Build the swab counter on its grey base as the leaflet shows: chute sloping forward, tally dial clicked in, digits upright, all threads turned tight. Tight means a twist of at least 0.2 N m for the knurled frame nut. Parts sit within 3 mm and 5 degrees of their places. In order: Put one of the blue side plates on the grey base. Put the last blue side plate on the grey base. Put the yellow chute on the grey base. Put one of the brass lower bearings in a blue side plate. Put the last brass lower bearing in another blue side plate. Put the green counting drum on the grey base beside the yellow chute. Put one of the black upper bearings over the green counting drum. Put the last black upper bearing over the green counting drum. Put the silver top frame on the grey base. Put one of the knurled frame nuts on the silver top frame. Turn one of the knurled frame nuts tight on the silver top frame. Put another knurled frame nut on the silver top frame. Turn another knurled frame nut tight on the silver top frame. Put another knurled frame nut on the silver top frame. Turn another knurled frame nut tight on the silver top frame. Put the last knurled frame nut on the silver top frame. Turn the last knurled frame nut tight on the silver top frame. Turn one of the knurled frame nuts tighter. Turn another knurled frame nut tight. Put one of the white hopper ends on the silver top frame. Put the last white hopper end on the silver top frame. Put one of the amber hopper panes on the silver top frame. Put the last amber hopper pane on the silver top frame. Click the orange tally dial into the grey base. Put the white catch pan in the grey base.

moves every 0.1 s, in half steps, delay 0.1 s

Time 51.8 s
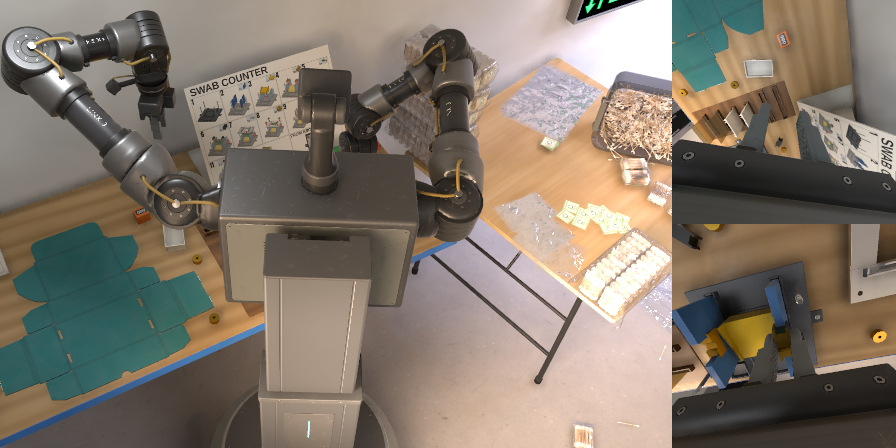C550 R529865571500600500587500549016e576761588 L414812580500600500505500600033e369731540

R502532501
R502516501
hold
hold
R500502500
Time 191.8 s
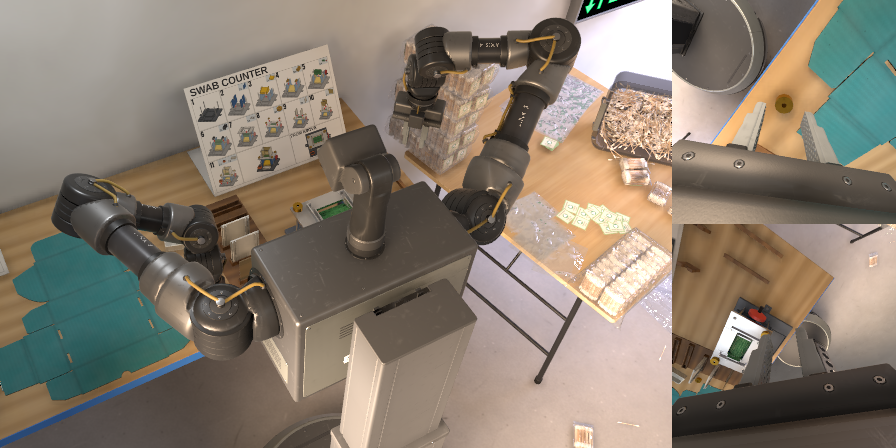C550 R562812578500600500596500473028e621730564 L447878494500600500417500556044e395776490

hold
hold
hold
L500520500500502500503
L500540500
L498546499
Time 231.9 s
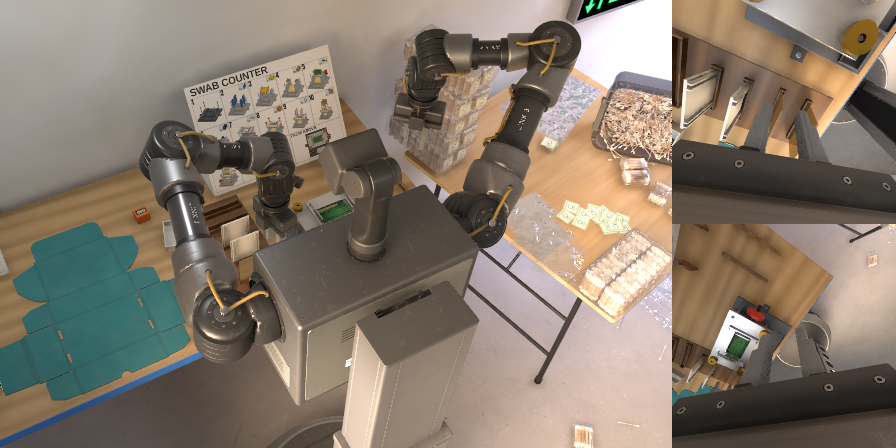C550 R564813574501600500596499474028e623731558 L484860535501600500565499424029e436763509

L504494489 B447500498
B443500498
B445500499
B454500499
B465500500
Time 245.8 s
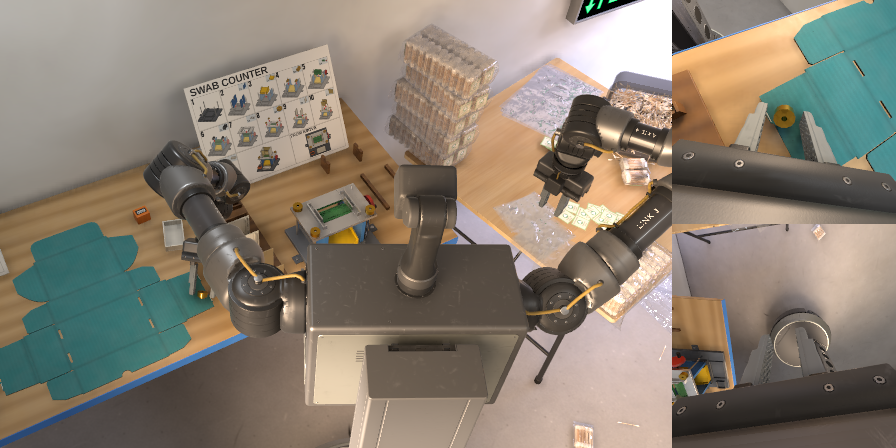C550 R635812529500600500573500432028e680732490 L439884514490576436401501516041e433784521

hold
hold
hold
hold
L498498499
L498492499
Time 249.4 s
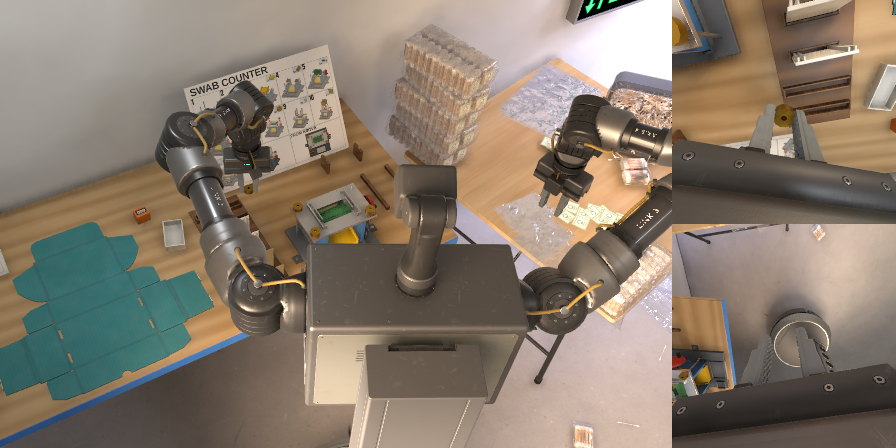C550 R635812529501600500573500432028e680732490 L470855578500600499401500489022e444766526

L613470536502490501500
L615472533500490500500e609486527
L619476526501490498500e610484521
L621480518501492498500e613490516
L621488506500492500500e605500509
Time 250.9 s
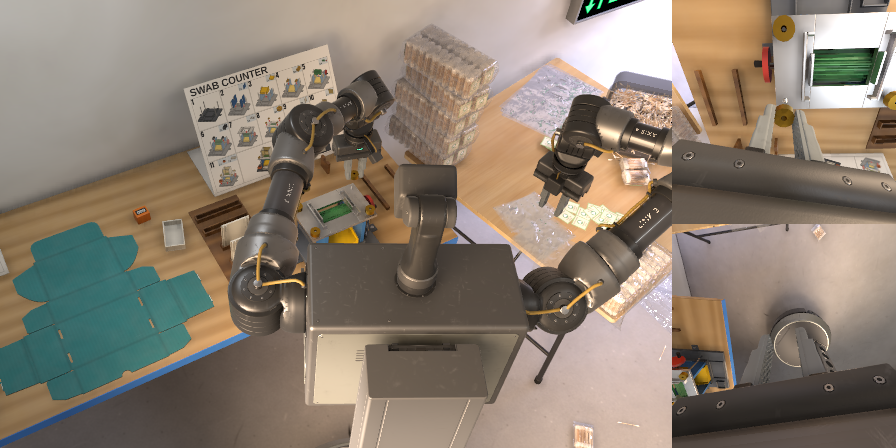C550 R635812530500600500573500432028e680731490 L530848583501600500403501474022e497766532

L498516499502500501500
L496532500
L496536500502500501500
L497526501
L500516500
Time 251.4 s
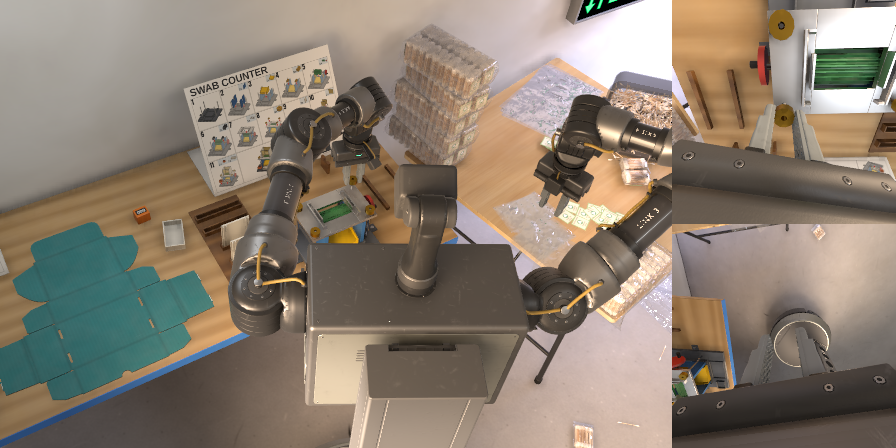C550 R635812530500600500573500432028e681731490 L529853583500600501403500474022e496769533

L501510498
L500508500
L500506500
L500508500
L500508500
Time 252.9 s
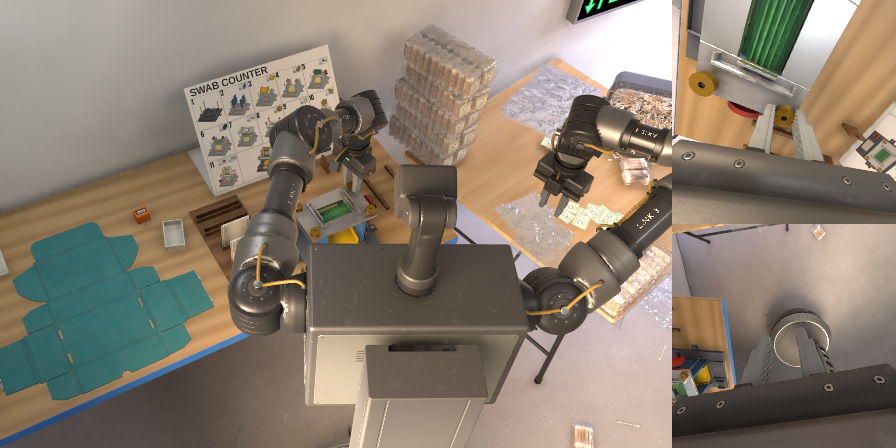C550 R635812529500600500573500432028e680732490 L529858583501600501451500587022e496766532

L501506498498622499500e504508500
L501506498500624500500e505506499
L501506498500622500500e505506499
L501506498499622502500e506506501
L501506498499624502500e506504501
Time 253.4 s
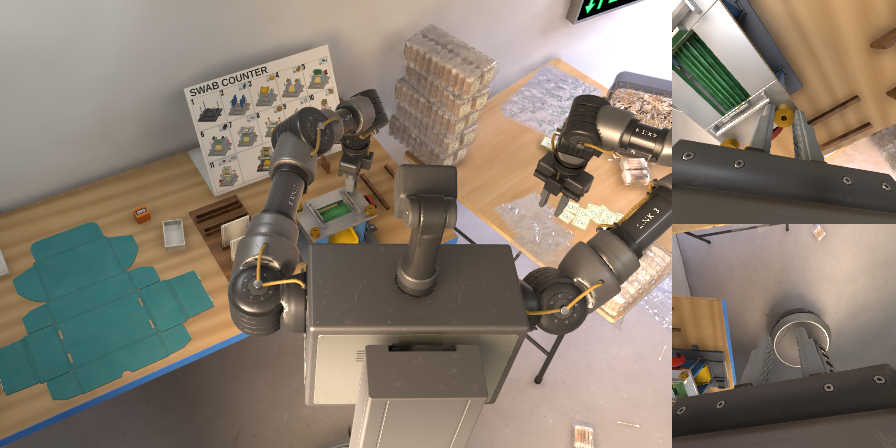C550 R635812529500600500573500432028e680732490 L529858583501600500550500587022e498767532

L501506498499624502500e506504501
L501506498500624500500e503506499
L499506497497622501500e506506501
L499506497497622501500e506506501
L499506497499622502500e504506500
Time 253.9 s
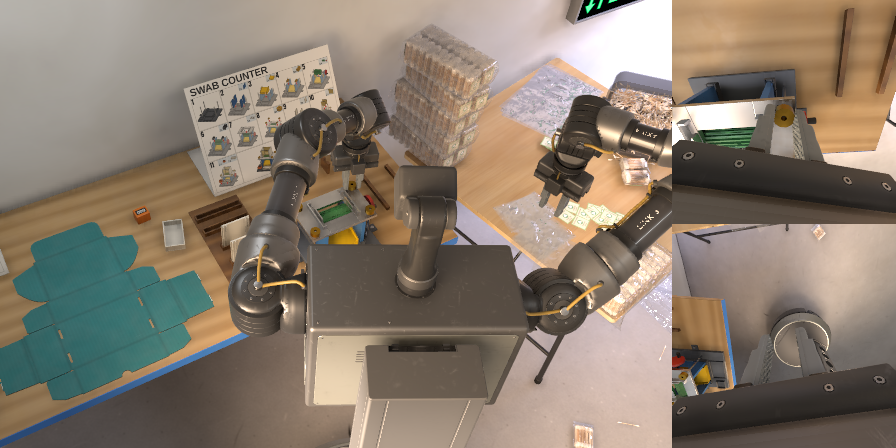C550 R635812529500600500573500432028e680731490 L529858583500600499600500500022e499767532

L501506498500622500500e504504498
L501506498499624502500e504506500
L501506498499624502500e502502501
L499506497499622502500e500504500
L499506497500622500500
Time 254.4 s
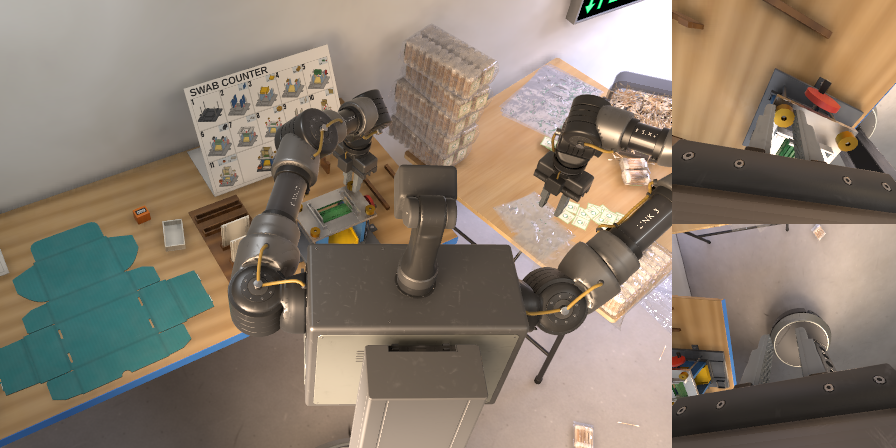C550 R635812529500600500573500432028e680731490 L529858583499600500550501414022e499768532

L499506497499614502500e497500501
L499506497499576502500
L499506497500534500500
hold
hold
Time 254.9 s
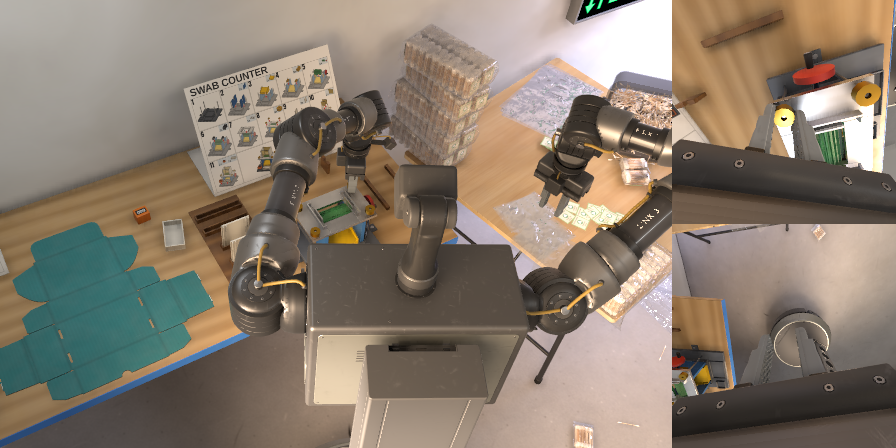C550 R635812529500600500573500432028e681731490 L529858583499600501498501400022e498767532

hold
L501498498498490499510
L500490500498472496506
L500490500499436497500
L497494501500402500500
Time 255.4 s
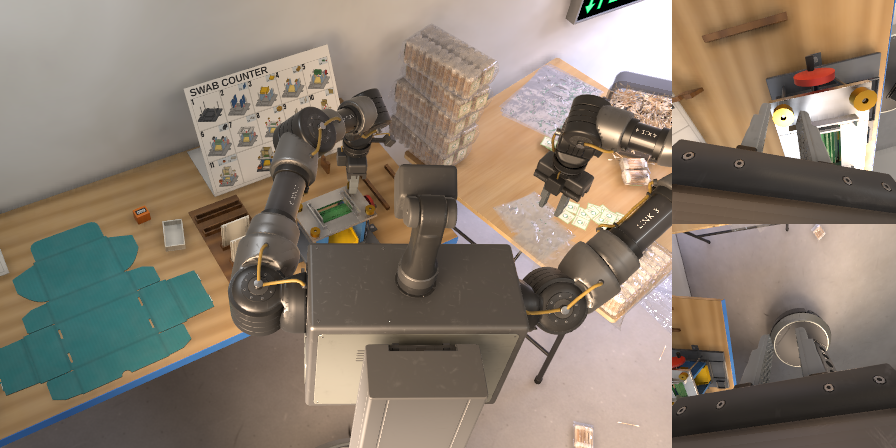C550 R635812530500600500573500432028e680731490 L529857583500600500518500402030e497767532

L500498500500384500500
L500500500500378500500
L500500500500378500500e499508502
L498502499500378500500e497500501
L498498499500380500500
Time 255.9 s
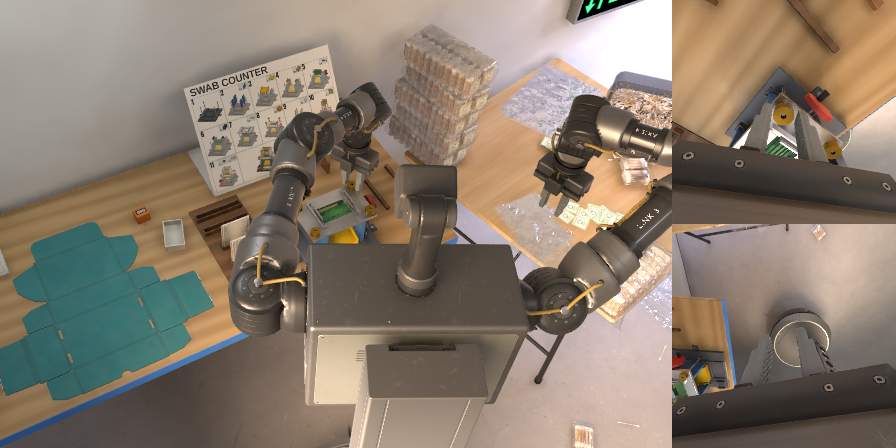C550 R635812530500600500573500432028e680732490 L529857583500600500594500465028e498771533

L498498499500378500500e500504500
L500500500500378500500e503500499
L500500500500378500500e500494500
L501502498500378500500e499500502
L500500500500378500500e500498500
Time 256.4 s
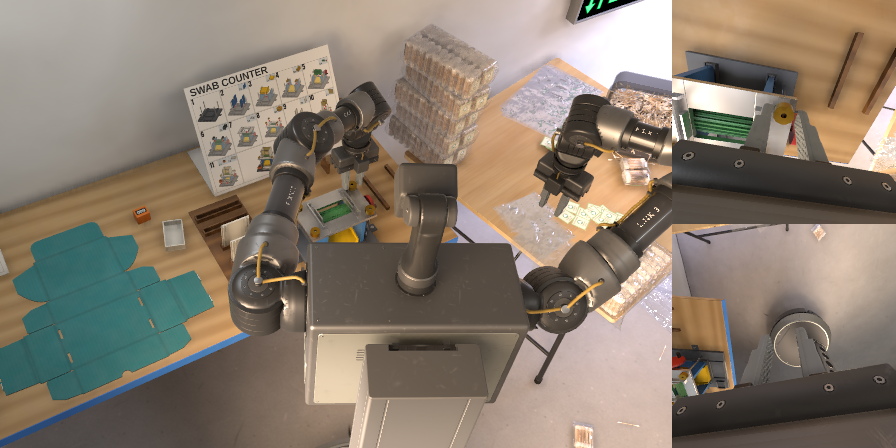C550 R635812530500600500573500432028e681731490 L529856583500600500578500563028e498771533

L500500500500378500500e501498498
L500498500500378500500e501500498
L498500499500380500500e497500501
L498500499500378500500e500504500
L498500499500378500500e501502498
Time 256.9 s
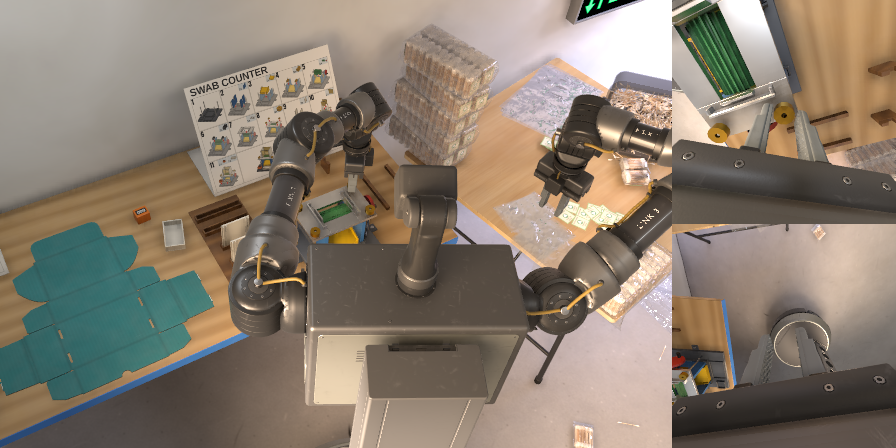C550 R635812529500600500573500432028e680732490 L529856583500600500485500599028e497771533

L500500500500378500500e503498499
L500500500500378500500e502500501
L500500500500378500500e502504501
L500506500500376500500e502502501
L501514498500382500500
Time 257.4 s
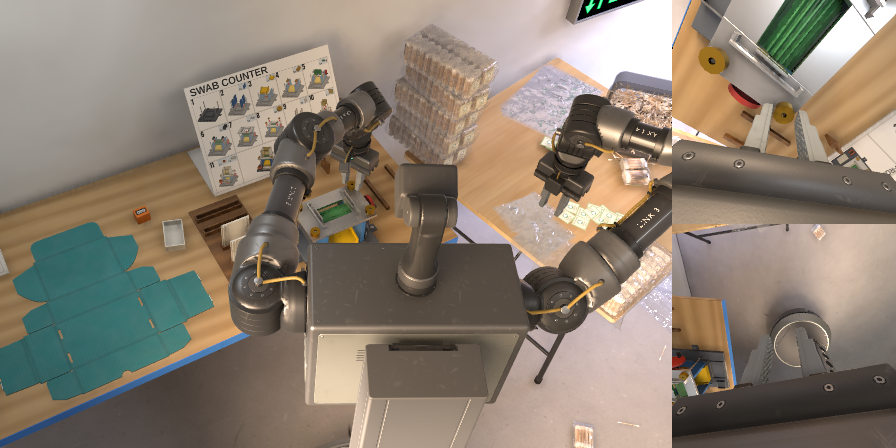C550 R635812529500600500573500432028e680732490 L529857583500600500407500536028e498772533

L501510498500420500500
hold
L498502499
hold
hold
L500500500500508500472
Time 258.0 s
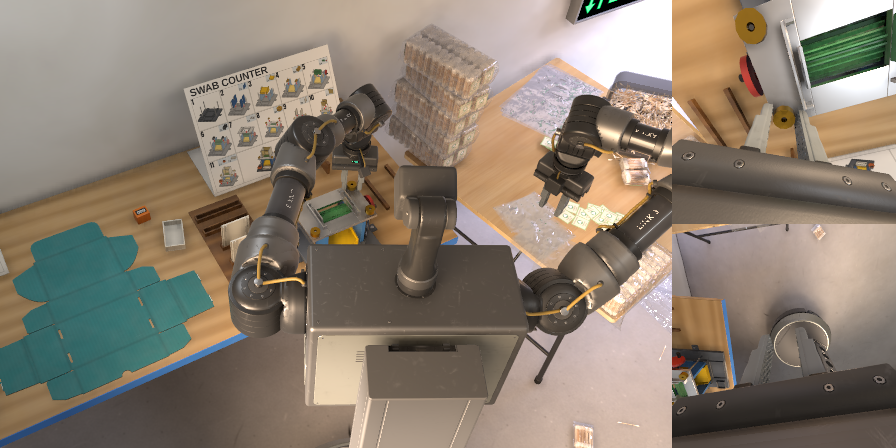C550 R635812529500600500573500432028e680732490 L529858583500600500400500501028e498774533

L500500500500524500500
L500500500500560500500
L500500500500596500500
L500500500500618500500e498472499
L500500500500624500500
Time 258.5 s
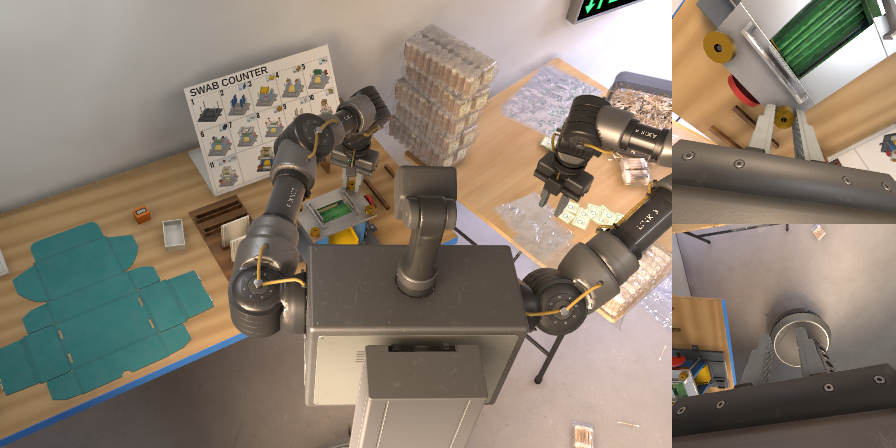C550 R635812529500600500573500432028e680732490 L529858583500600500417500556022e498771533

L500500500500624500500
L500500500500622500500e498490499
L500500500500622500500e501500498
L500500500500622500500e500504500
L500500500500624500500e500502500
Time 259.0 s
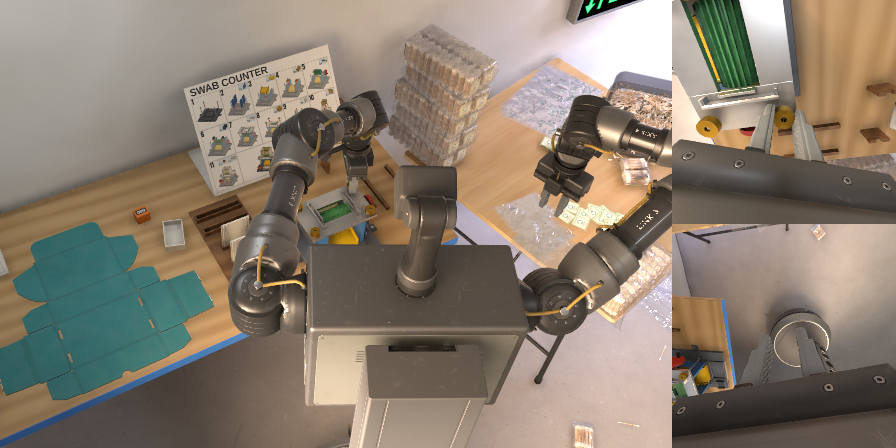C550 R635812530500600500573500432028e680731490 L529858583500600500508500600022e497768532

L500500500500622500500e500502500
L500500500500624500500e500500500
L500500500500624500500e503500499
L500500500500624500500e503498499
L500500500500622500500e500500500
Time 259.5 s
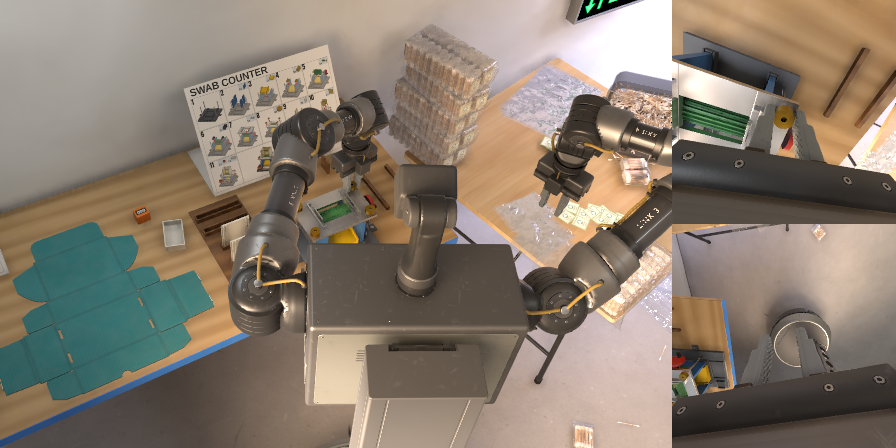C550 R635812529500600500573500432028e681731490 L529859583500600500591500542022e498768532

L500500500500622500500e500502500
L500500500500624500500e503502499
L500500500500624500500e503496499
L500500500500622500500e499500502
L500500500500622500500e499504502
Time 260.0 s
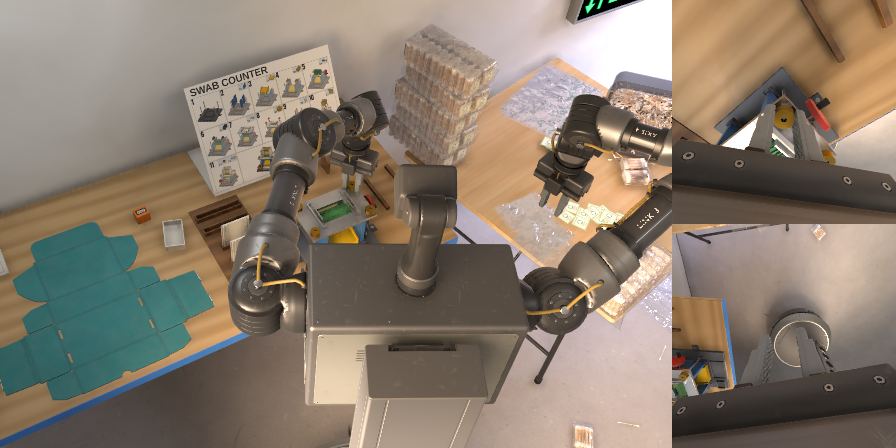C550 R635812529500600500573500432028e680732490 L529859583500600500582500442022e498767532

L500500500500624500500e503502499
L500500500500624500500e499498502
L500500500500616500500e503496499
L500500500500576500500
L500500500500532500500
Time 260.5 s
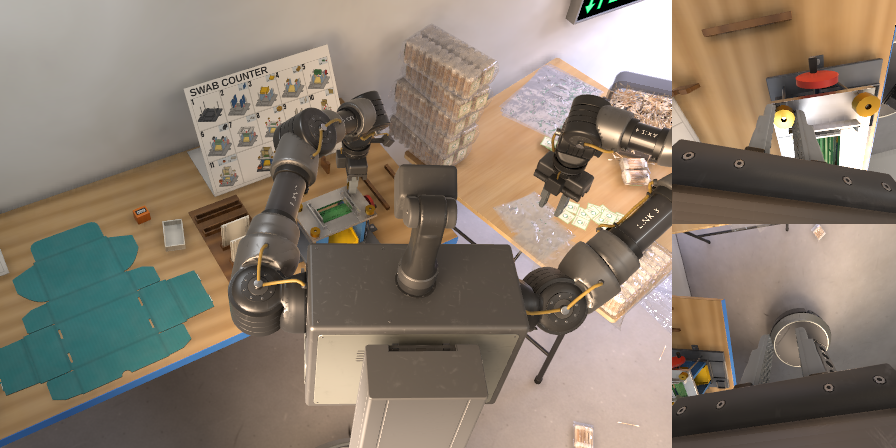C550 R635812529500600500573500432028e680731490 L529859583500600500501500400022e498767532

hold
hold
L500490500500488500510
L500484500500472500506
L500482500500436500500
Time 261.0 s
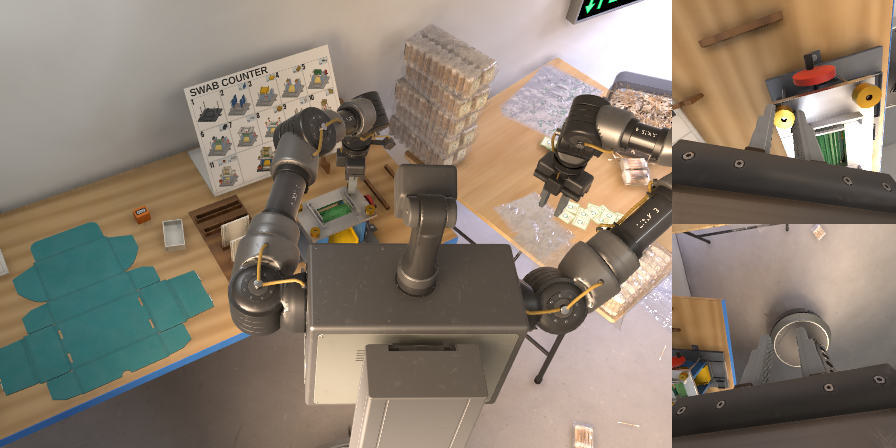C550 R635813530500600500573500432028e680731490 L529858584500600500506500400028e498767532

L499486497502404501500
L499498497500384500500
L498502499500378500500
L497504501500378500500e500520500
L498502499500378500500e500506500
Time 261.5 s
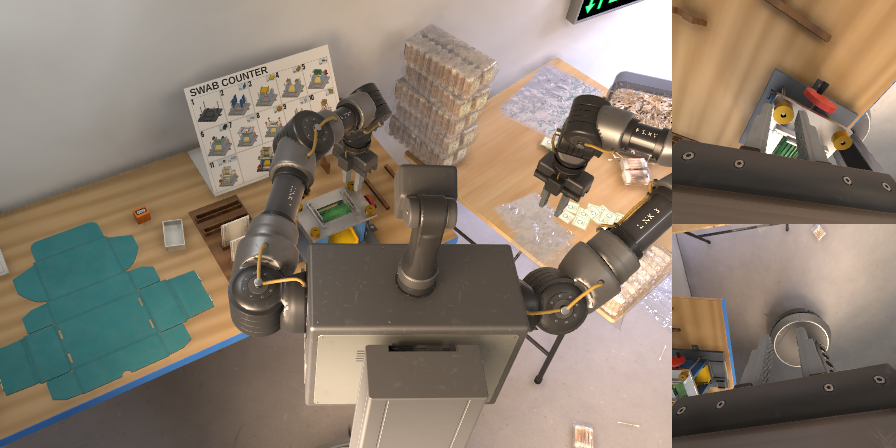C550 R635812530500600500573500432028e681731490 L529856583500600500584500446028e497771533

L498498499500380500500e500500500
L500498500500378500500e503498499
L501502498500380500500e500502500
L502498501500380500500e503498499
L498500499500378500500e501502498
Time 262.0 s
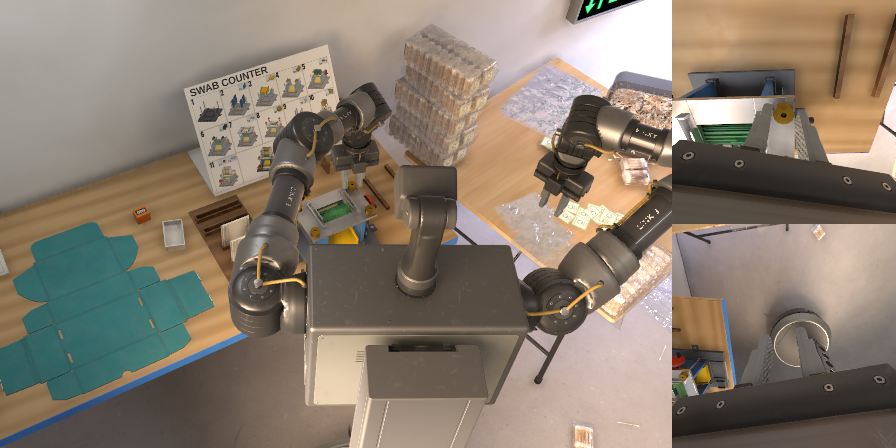C550 R635812529500600500573500432028e680732490 L529856583500600500589500545028e497771533

L498500499500378500500e500500500
L500500500500378500500e502498501
L500500500500378500500e504502498
L500498500500378500500e499496502
L498500499500378500500
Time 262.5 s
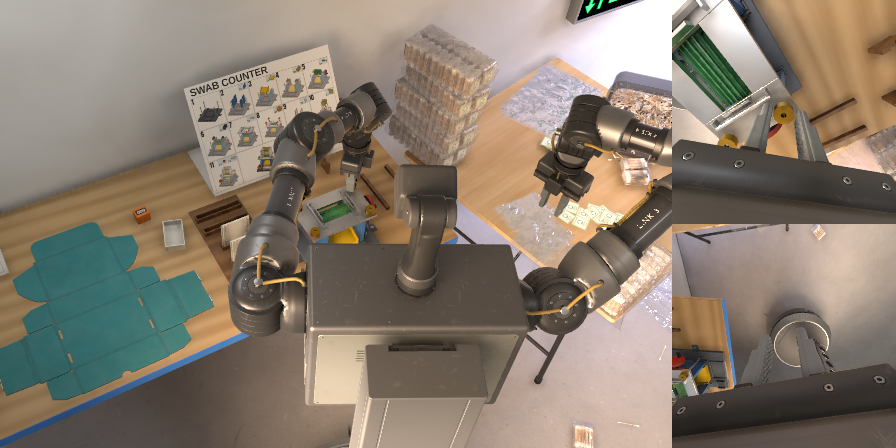C550 R635812529500600500573500432028e680732490 L529856583500600500506500600028e498771533

L498500499500378500500e501502498
L501500498500378500500e501498503
L500500500500378500500e502498501
L500500500500378500500e501500503
L500508500500376500500e502504501
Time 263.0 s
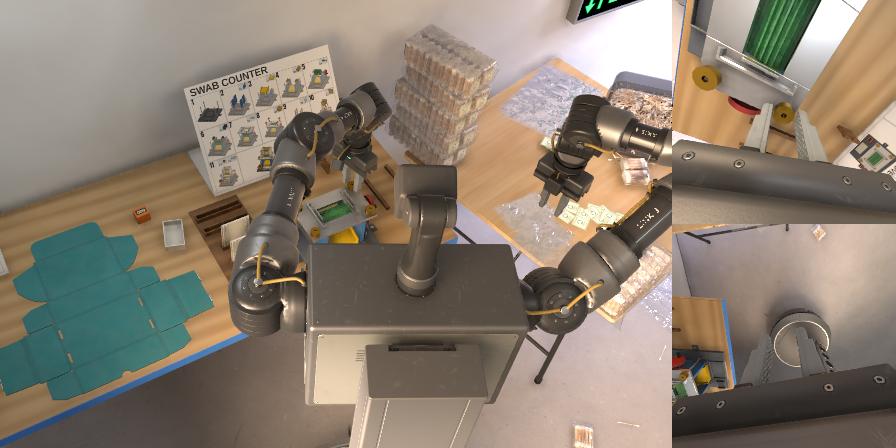C550 R635812529500600500573500432028e680731490 L529856583500600500417500555028e498771533

L501514498500382500500e502510501
L500512500500422500500
L500504500500466500500
hold
hold
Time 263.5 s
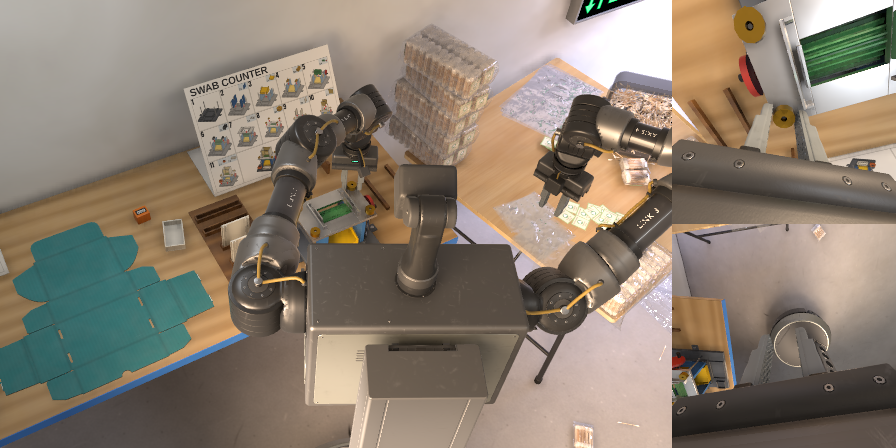C550 R635812530500600500573500432028e680731490 L529858583500600500400500502028e499773532

L498500499
hold
hold
L500500500500508500472
L500500500500524500500
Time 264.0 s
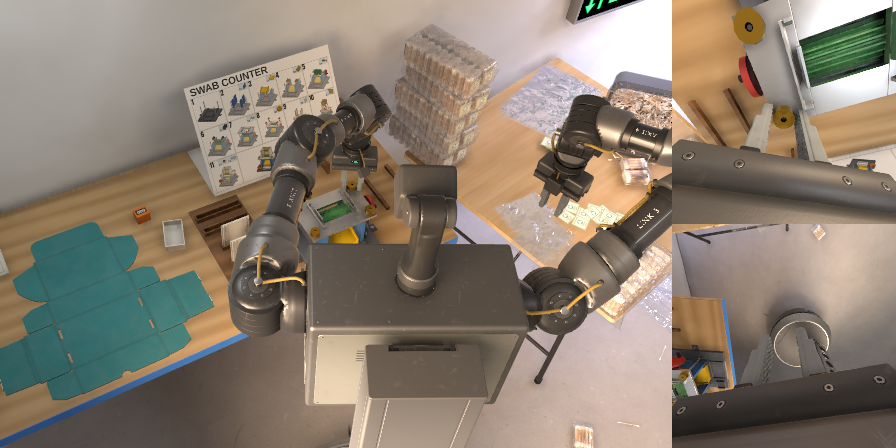C550 R635812529500600500573500432028e680731490 L529859583500600500400500504027e498773533

L500500500500560500500
L500500500500596500500
L500500500500616500500
L500500500500622500500
L500500500500624500500
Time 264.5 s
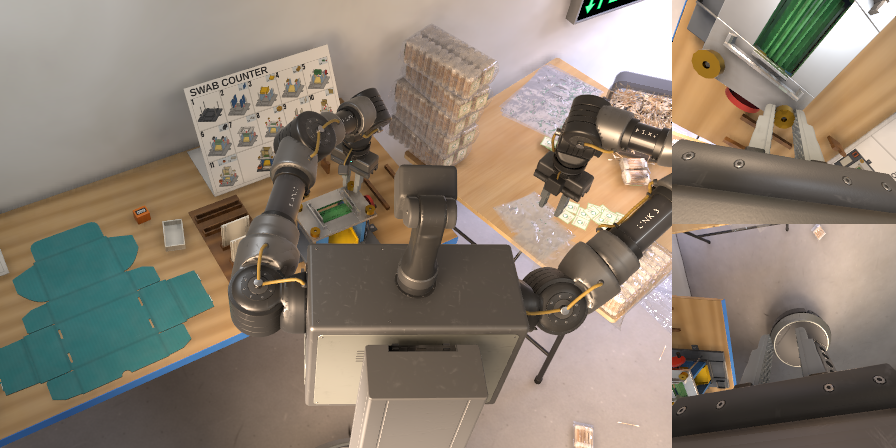C550 R635812529500600500573500432028e680731490 L529859583500600500431500573022e498769532

L500500500500622500500e497492501
L500500500500622500500
L500500500500622500500e497502501
L500500500500622500500e500504500
L500500500500622500500e500506500
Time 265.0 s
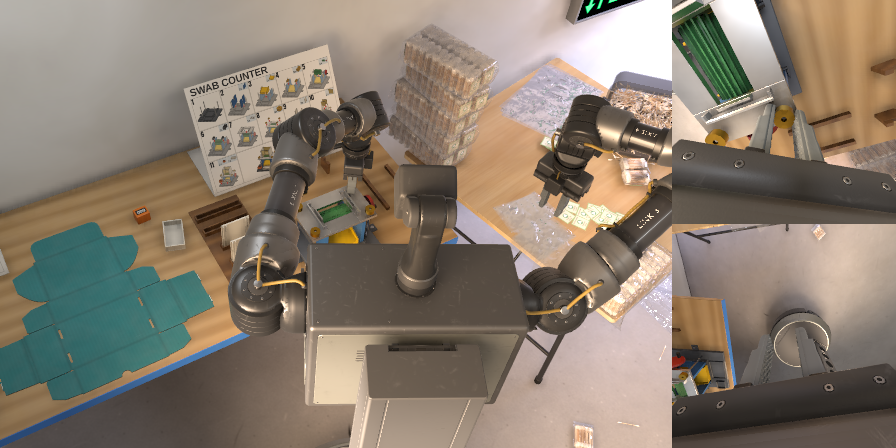C550 R635812529500600500573500432028e680732490 L529859583500600500529500596022e498768532

L500500500500622500500e504502498
L500500500500622500500e500500500
L500500500500622500500e500498500
L500500500499624502500e504500500
L500500500499624502500e504498500
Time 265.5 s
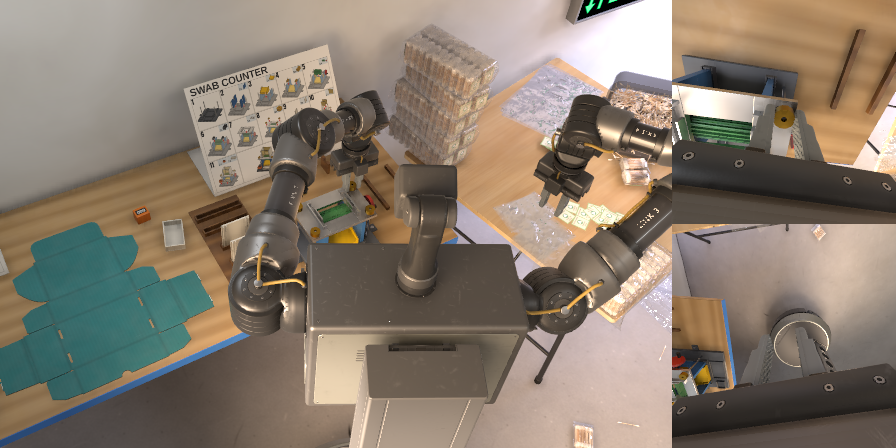C550 R635812529500600500573500432028e680731490 L529859583500600500597500522022e498768532

L500500500500622500500e504500498
L500500500500622500500e500500500
L500500500500622500500e500500500
L500500500500622500500e503502499
L500500500500622500500e503502499
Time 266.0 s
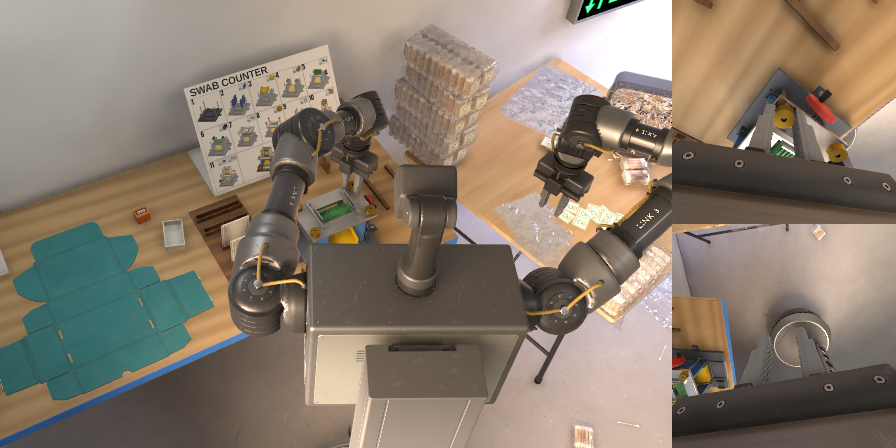C550 R635812529500600500573500432028e680731490 L529859583500600500568500427022e498768532

L500500500500622500500e499504502
L500500500500614500500
L500500500500576500500
L500500500500534500500
hold
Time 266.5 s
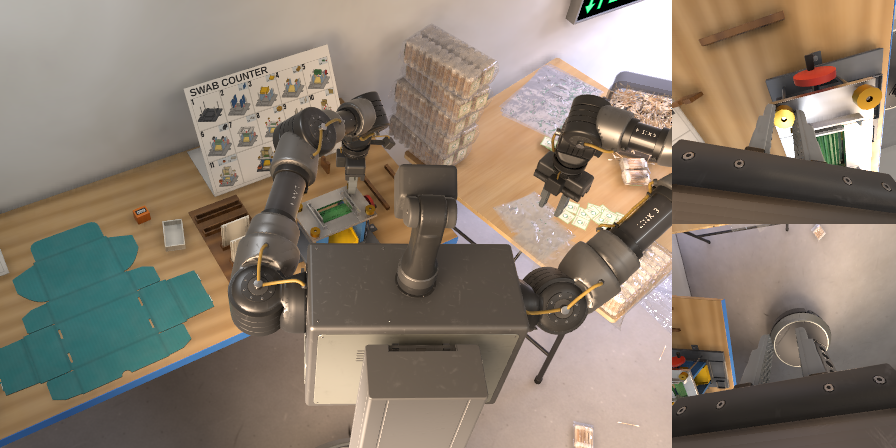C550 R635812529500600500573500432028e680731490 L529859583500600500499500400022e498767532

hold
L500490500500488500510
L500482500500472500506
L500482500500436500500
L499492497500402500500
